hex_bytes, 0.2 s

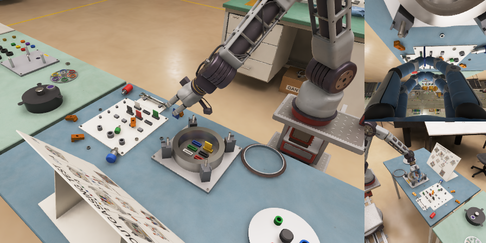R -14 537 720, -50 79 37, -60 0 -80, 0, tips 18 -8 146, 18 7 147, -18 6 145, -18 -6 145. Base. Camera 665, 2 64 77, 100 -2 0

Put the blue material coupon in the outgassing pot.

A3484C68D80C78A7F2FFF800800800800800800800800800800800800800800800
